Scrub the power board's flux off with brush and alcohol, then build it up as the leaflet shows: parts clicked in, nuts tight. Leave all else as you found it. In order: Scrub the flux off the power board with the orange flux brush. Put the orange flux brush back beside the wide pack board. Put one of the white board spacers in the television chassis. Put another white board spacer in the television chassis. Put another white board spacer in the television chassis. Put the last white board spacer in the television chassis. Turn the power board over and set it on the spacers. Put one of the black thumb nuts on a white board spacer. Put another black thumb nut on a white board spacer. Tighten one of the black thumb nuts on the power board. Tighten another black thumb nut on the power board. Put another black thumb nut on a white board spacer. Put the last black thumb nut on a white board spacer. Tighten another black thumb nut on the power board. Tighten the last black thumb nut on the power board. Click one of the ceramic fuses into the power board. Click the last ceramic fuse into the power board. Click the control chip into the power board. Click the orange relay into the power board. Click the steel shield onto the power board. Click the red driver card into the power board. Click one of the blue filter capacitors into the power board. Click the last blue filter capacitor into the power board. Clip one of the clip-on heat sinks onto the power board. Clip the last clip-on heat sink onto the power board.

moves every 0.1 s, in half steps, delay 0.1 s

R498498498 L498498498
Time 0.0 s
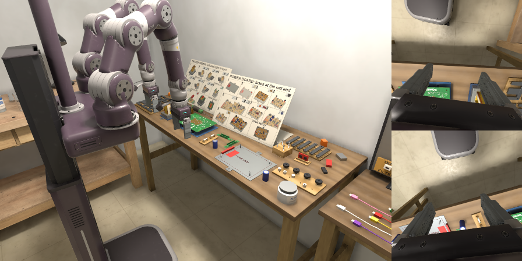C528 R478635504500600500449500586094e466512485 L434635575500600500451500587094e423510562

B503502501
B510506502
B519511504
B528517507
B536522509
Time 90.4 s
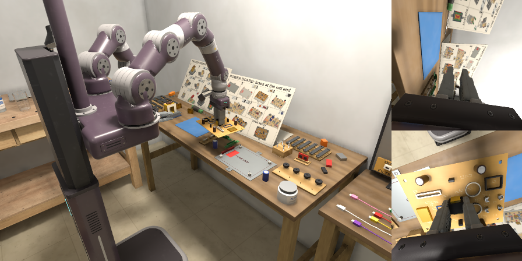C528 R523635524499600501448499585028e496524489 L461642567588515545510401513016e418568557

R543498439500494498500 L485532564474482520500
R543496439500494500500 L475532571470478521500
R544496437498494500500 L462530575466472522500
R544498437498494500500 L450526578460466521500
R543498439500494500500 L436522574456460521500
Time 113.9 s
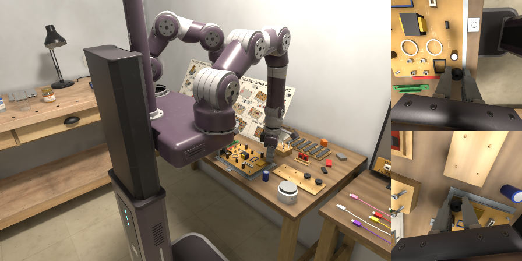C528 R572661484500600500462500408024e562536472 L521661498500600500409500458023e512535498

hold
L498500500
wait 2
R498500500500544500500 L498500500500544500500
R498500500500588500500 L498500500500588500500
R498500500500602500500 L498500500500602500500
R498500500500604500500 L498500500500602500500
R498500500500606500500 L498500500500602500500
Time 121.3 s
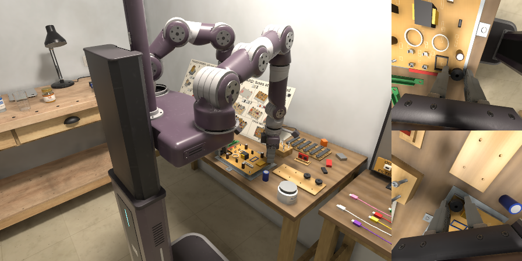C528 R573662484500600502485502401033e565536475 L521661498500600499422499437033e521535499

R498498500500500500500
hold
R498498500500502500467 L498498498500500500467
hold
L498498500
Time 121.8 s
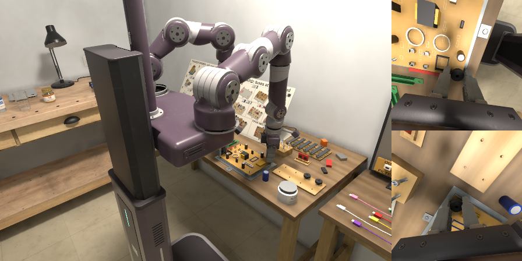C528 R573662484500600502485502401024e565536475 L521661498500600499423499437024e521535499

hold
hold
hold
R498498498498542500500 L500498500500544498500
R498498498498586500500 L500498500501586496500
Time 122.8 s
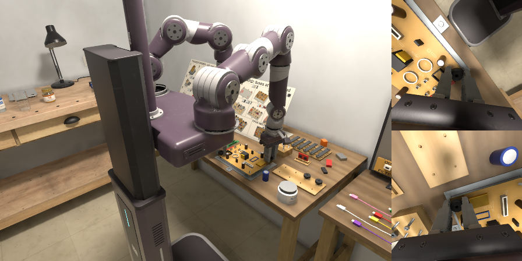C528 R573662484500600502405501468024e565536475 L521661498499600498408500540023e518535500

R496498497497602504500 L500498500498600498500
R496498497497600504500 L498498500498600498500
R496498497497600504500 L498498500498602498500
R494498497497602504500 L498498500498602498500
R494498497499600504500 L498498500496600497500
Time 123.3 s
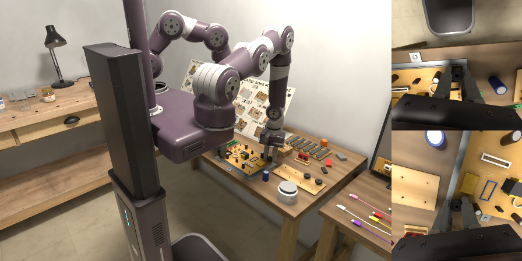C528 R573662484501600502420500560024e566536475 L521661498499600499482501598023e515535499

R494498497499600504500 L498498502496600497500
R494498497499600504500 L498498502498600498500
R494498497499600504500 L498498502498600498500
R492498497499582504500 L498498502498592500500
R492498497499542504500 L498498502500558500500
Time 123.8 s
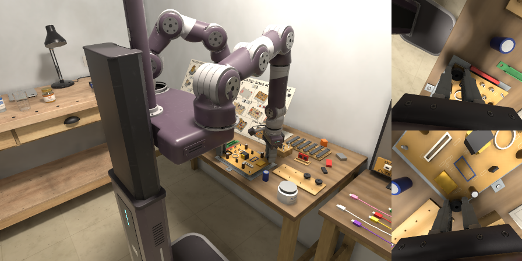C528 R573662484501600502502498600024e566536475 L521661498499600498572502569023e514535499

R492498497500512502500
hold
hold
L498498500500500500500
hold
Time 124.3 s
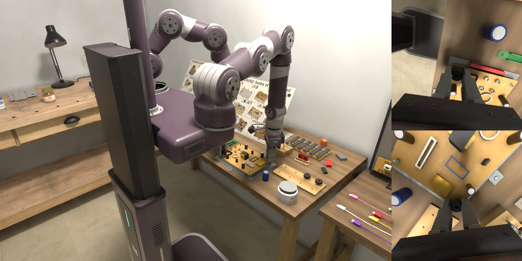C528 R573662484501600502505498600024e566536475 L521661498499600498576502565023e514535499

hold
hold
R492498497500496502510 L498498500500498500510
hold
hold
L496500499
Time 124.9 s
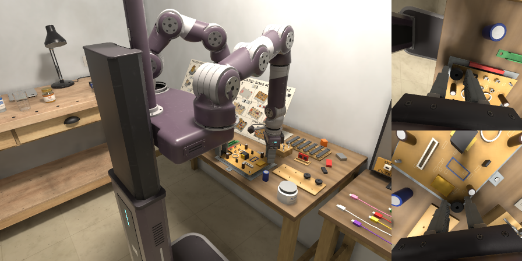C528 R572662483500600502504498600034e566536475 L521661498499600499575502566033e514535499

R496500497500496502500 L496500499500496500500
R496500497500470500500 L498498502500466500500
R496498499500434500500 L498498502500430502500
R496498499500416500500 L498498502502414502500
R498500498500412500500 L498498500502410502500
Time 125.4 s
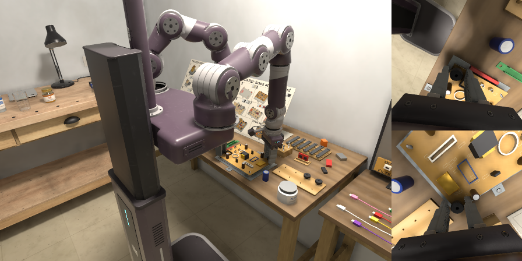C528 R572662483500600502463498593034e566536475 L521661498498600498541502591033e515535499

R498498498500412500500 L498498498502408500500
R496498497500412500500 L498500500502410500500
R496498497500412498500 L496500499502410502500
R498498498500412498500 L498498500502410502500
R498500498500414498500 L498498500502412500500
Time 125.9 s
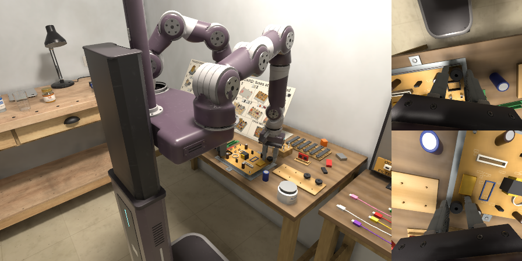C528 R572662483500600501406500533034e566536475 L521661498498600499455500589033e517535499

R496500497500414498500 L496500499502412500500
R496498497500414498500 L496500499502410500500
R498498498500416498500 L498498500500414500500
R496500497500444498500 L498498500500442502500
R498500500500480500500 L498500500500478502500
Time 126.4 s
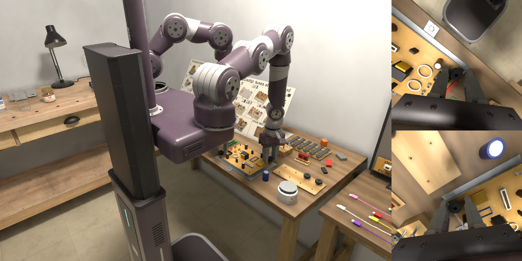C528 R572662483501600501408501461034e565536475 L521661498498600498406499534033e520534500

hold
hold
R496498499500500500467 L498498498500500498467
hold
hold
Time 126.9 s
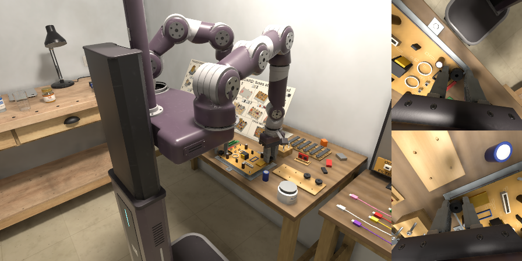C528 R573662484501600501409502459024e565536475 L521661498498600498405499532024e520535499

hold
hold
hold
R492498497500540500500 L498500500498540500500
R492498497500578500500 L498500500498578498500
R492498497500594502500 L498500500498594498500
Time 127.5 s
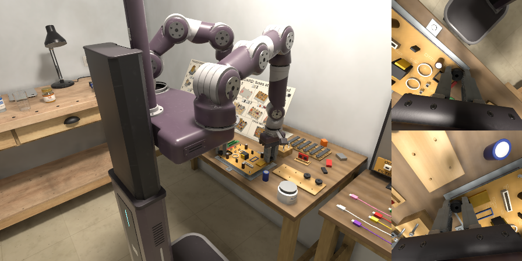C528 R573662484501600501402501478023e565536475 L521661498498600498414499551023e518535499

R492498497500602502500 L498500502496602497500
R492498497500606502500 L498498502496606497500
R494498499500608502500 L498498502496604497500
R494498499500608502500 L498498502496604497500
R494498499502606502500 L498498502496606497500
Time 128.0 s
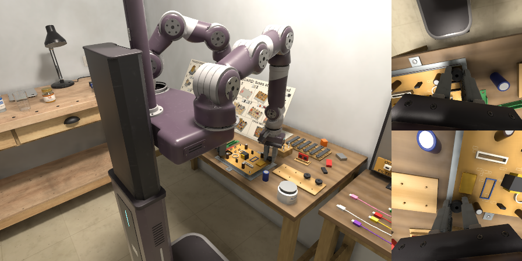C528 R573662483501600501428500569023e565536476 L521661498498600499493501600023e516535499

R494498497502602502500 L498498502496606497500
R496498497502602502500 L498498502496604497500
R496498497502604502500 L498498502496604497500
R496498497502604502500 L498498502498604500500
R496498497502604502500 L500498502498606500500
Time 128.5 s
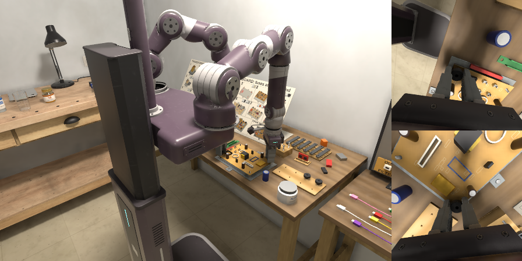C528 R573662484501600501519499598023e565536475 L521661498498600498580503559023e515535499

R496498497502604500500 L500498502498606498500
R498498498502606500500 L500498502498606498500
R498498498502604500500 L500498502498604498500
R498498498502604500500 L500498502498604498500
R499498496500604500500 L500498502498604498500
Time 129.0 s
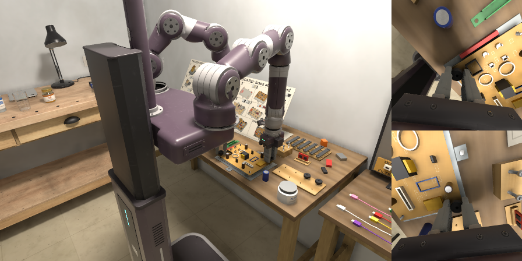C528 R573662484501600502593498536023e565536475 L521661498497600498593502464023e515535499

R499498496500604500500 L500498502499606496500
R499498496500602500500 L500498502497604495500
R499498496500572500500 L500498502498572498500
R499498496500530500500 L500498502500530500500
L500498502500506500500
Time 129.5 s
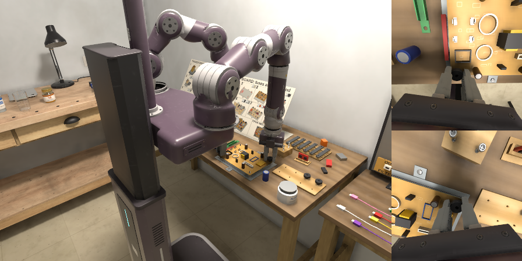C528 R573662484502600502590499456023e565536475 L521662498498600499537500407023e514535499

hold
R498498500500500500500 L498498500500500500500
hold
hold
hold
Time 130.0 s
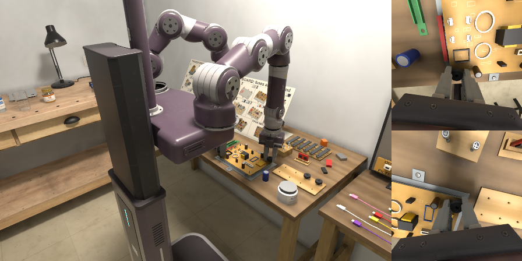C528 R573662484502600502589499455023e565536475 L521662498498600499536500407023e514535499

hold
R498498500500500500500
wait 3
R498498500500500500510 L498498500500500500510
hold
hold
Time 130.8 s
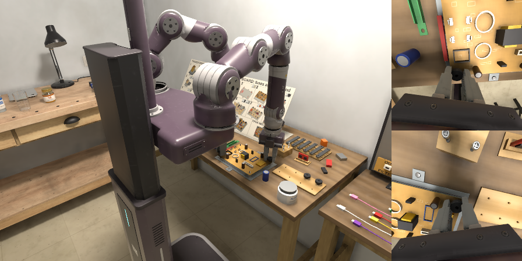C528 R572662484502600502589499455033e565536475 L521661498497600499536500407033e514535499

hold
R498498500500482500500 L498500500500484498500
R498498498498440500500 L500498500500442498500
R499498496498406500500 L500498502502408500500
R498498498498396498500 L498498502502398502500
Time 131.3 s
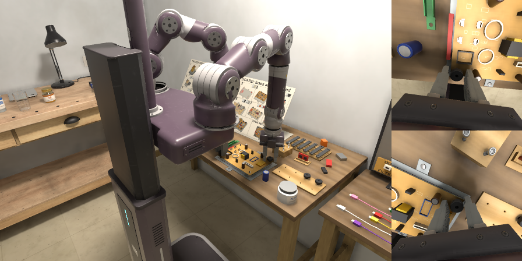C528 R573662483501600501600499494033e565536475 L521661498498600499569500428033e514535499

R498498498498396498500 L498498500502396502500
R496498499498396498500 L498500500504396501500
R496498499498398498500 L496500499504398501500
R496498497498396498500 L496498499502396502500
R496498497500398498500 L496498499502398502500
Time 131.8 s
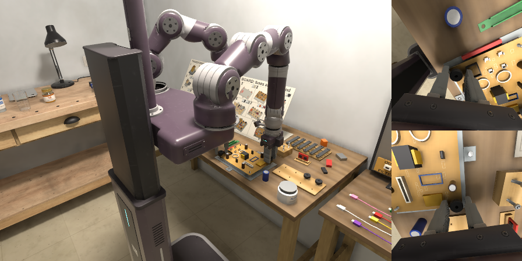C528 R573662483502600501559498581033e564536474 L521661498498600499598502519033e515535499

R496500499500398498500 L498500500504398501500
R496500497498398500500 L498498500504398501500
R496498497498396500500 L496498499502398502500
R496498497498396498500 L498500500502398502500
R496500497498398498500 L498500500502398500500
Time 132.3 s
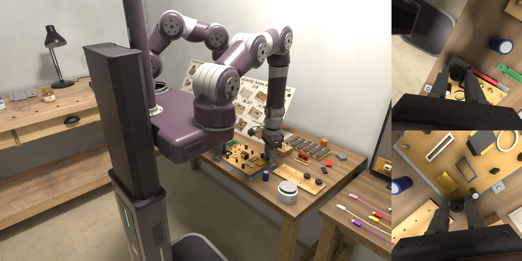C528 R573662483502600502454499589033e564536474 L521661498497600499528502596033e516535499

R496498497498398498500 L496498497504398501500
R496498497498396498500 L496498497504396501500
R496498499498398500500 L498498500502398500500
R496498499498396500500 L498500500502396500500
R498500498500398500500 L498500500502398502500
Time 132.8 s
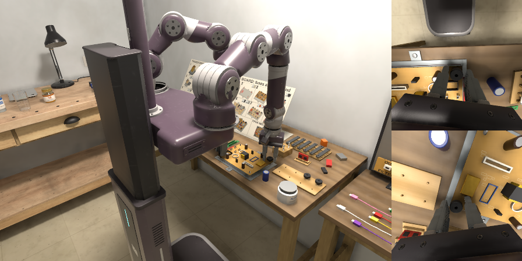C528 R572662483502600501402501519033e564536475 L521661498497600499442499581033e518535499

R498500498500398498500 L498500500502398502500
R496498497500414498500 L498500500502414500500
R496498499500454498500 L496500499502454500500
hold
hold
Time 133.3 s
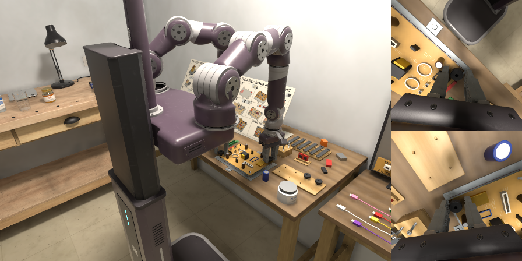C528 R573662483502600502409503460033e564536474 L521662498497600498406497534033e522535500

hold
hold
R498500498500500500467 L498498500500500498467
hold
L498498500500500500500
hold
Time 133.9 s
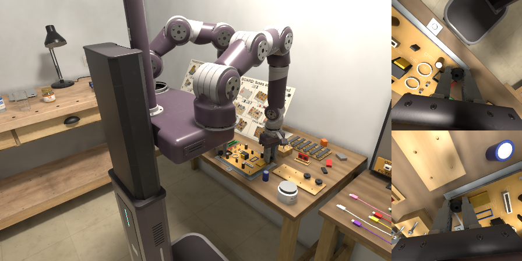C528 R573662484502600502408503460024e564536474 L521662498497600498406498534024e522535500

hold
hold
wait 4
R492498497500546502500 L496498499498544500500
R494498497500590502500 L496498499496588499500
R494498497502604502500 L496498499496604497500
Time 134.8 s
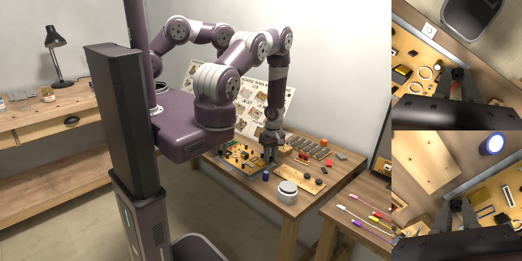C528 R573662484502600502400502493024e564536474 L521662498497600498422498562024e521535500

R494498497502604502500 L496498501496606497500
R494498497503602505500 L496498501496604497500
R494498497503604505500 L496498501496604497500
R496498497502604502500 L496498501496604497500
R496498497502604502500 L496498501496604499500
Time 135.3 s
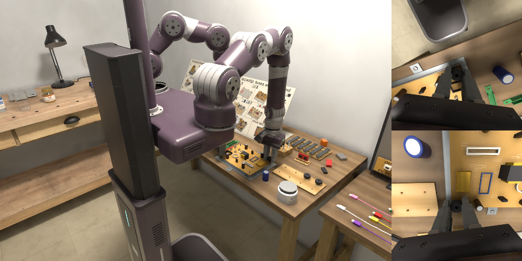C528 R573662483502600502440500580024e564536474 L521662498497600499511501599024e516535499

R496498497504604503500 L495498503496604499500
R496498497504604503500 L495498503496604499500
R496498497504604503500 L495498503496604499500
R498498498504602503500 L495498503496604499500
R498498498504602501500 L495498503498604500500
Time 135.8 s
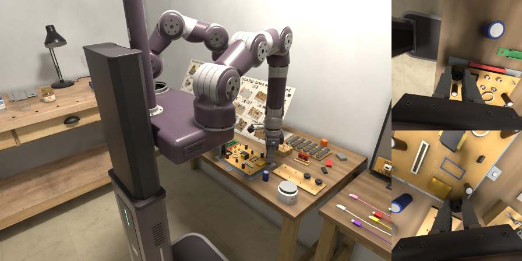C528 R573662484502600503535497594024e564536474 L521662498498600498590503544024e515535499

R498498498502604500500 L497498504498604500500
R499498496502604500500 L497498506498604498500
R499498496502602500500 L497498506498604498500
R499498496502604500500 L497498506498604498500
R499498496502604502500 L499498504498604498500
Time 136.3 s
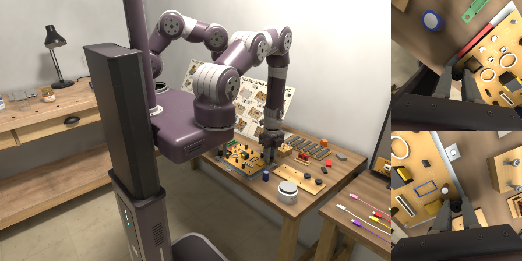C528 R572662484503600503598497521024e564536474 L521662498497600498585501448024e515535499

R499498496502604502500 L499498504498604498500
R499498494502598500500 L499498504498598498500
R499498494502558500500 L499498504498558498500
R499498494500520500500 L499498504498520498500
hold
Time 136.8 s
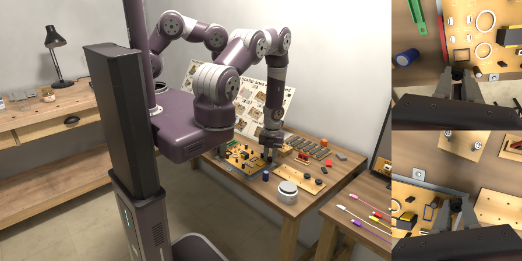C528 R572662484503600503589499455024e563536474 L520662498497600498535499406024e515535499

hold
R498498500500500500500 L498498500500500500500
hold
hold
hold
R498498500500498500510 L498498500500498500510
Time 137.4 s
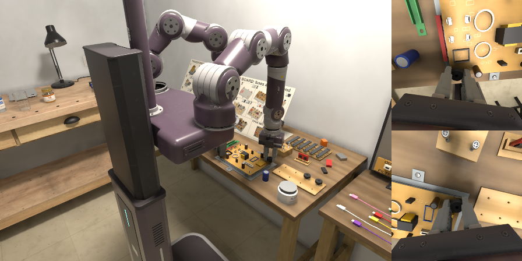C528 R572662484503600503589499455024e563536474 L520662498497600498534499406024e515535499

L498498500500500500509
L498500500500500500500
L498500500
R498500498500496500500 L498498500500496500500
R499498496498462500500 L498498500502462500500
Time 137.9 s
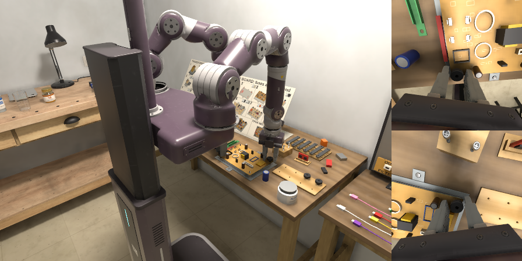C528 R573662484503600503592498460034e563536474 L521662498497600498539499408033e515535499

R499498496498420498500 L498498502504420501500
R499498496498398498500 L498498502504398501500
R498498498496394497500 L498498502504394503500
R498500500496394497500 L498498500504394503500
R498500500496394497500 L498498498504394503500
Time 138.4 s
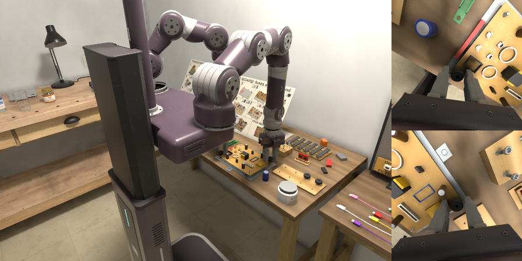C528 R573662483503600503590496544034e564536474 L521662498497600499595503470033e516535499

R498500498498394498500 L498498498504396503500
R500498498499396496500 L498500500504396503500
R498500498497396495500 L498500500504394501500
R500500500497396495500 L496498497504396501500
R500498500497394495500 L498498498502396502500
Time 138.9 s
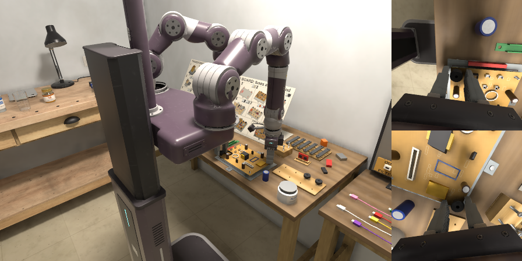C528 R573662483503600503511496599034e563537473 L521662498497600498575504566033e516535499

R498496500496394497500 L498498500502396502500
R498498500496396497500 L498500500504396503500
R498498500496396497500 L498500500504396503500
R498498500496394497500 L496498499504394503500
R498498500498396498500 L496498499504396503500
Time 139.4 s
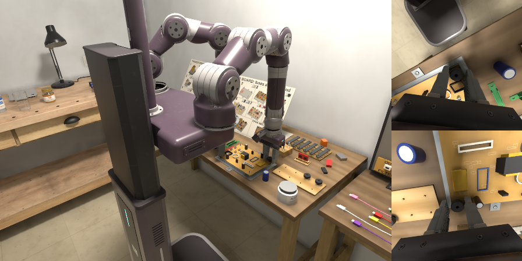C528 R573662483503600503421501561034e563536473 L521661498496600498483502599033e520535500

R498498500498396498500e504502501 L498500500504396501500
R496500497496396497500 L498500500504396501500
R496500499497396495500e498502500 L498500500502396500500
R496498497499398496500 L498500500502396502500
R498500498498396498500 L498498498504394503500
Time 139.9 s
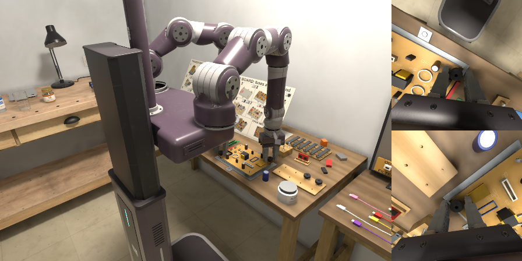C528 R573662483503600503406504465034e563536473 L521662498497600497408498539033e524535501

R500500498496394497500 L498498498504394503500
R500500498497394495500 L498500500504394503500
R498498500499396496500 L500498500504394501500
R498500498498396498500 L498498500504394501500
R500500498498394498500 L498498498504394503500
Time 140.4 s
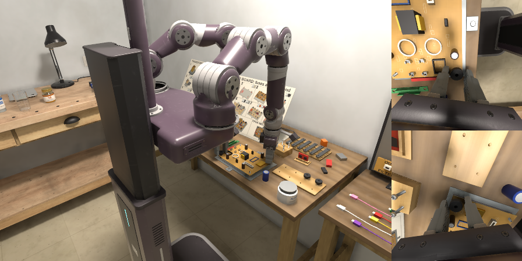C528 R573662483503600503480503402034e563537473 L521662498498600498419497442033e526535501

R498498500499394496500 L500498500504394503500
R498498502499400496500 L498500500504398503500
R498498500498434498500 L498500500502432500500
R496498497498474500500 L498500500500474500500
R498498500
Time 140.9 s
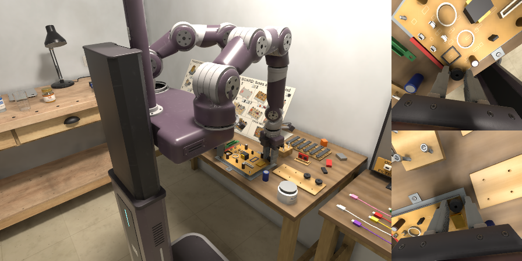C528 R573662483503600503550501413034e563536473 L521662498497600498477497403033e527535501

hold
hold
R498498500500502500466 L498498500502500498467
hold
L498498500500500500500
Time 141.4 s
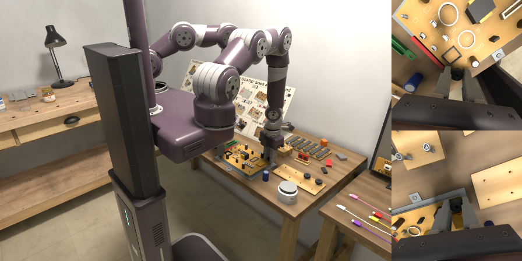C528 R573662484503600503549501413024e563537474 L521662498498600498477498403024e527535500

hold
hold
hold
R498498498502544500500 L500498500498544500500
R498498498502588500500 L500498500496590499500
R498498498502602502500 L500498500496604499500
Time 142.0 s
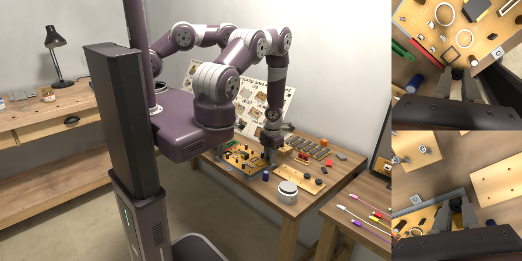C528 R573662484504600503528501404024e563537474 L521662498497600499456498410024e526535500

R500498498504606503500 L500498500494604497500
R500498498504606503500 L498498500494604497500
R500498498504606501500 L498498500496606499500
R500498498502604500500 L498498500498604500500
R500498498502606502500 L498498500498604498500
